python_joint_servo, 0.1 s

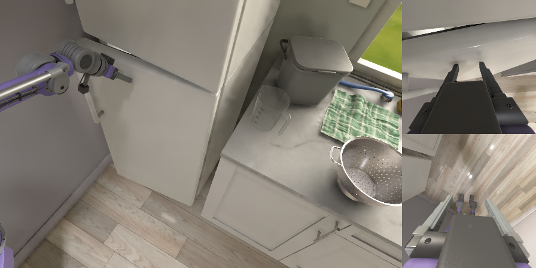R joints -20 28 57 -3 81 20, 505 1 1107, 0 0 -100, 0 -100 0, 80. L joints 59 7 99 7 46 2, 287 700 1023, 31 55 -77, 87 -49 0, 50. Torso joints 250. Camera 488 1 1685, 10 58 -81, 99 -1 11
right.servo_j([-0.342, 0.493, 1.004, -0.055, 1.416, 0.346])
right.gripper.move(0.080)
left.servo_j([1.034, 0.127, 1.734, 0.122, 0.799, 0.030])
left.gripper.move(0.050)
torso.move(0.250)

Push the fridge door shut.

right.servo_j([-0.343, 0.494, 1.003, -0.056, 1.416, 0.347])
left.servo_j([1.045, 0.170, 1.727, 0.132, 0.799, 0.015])
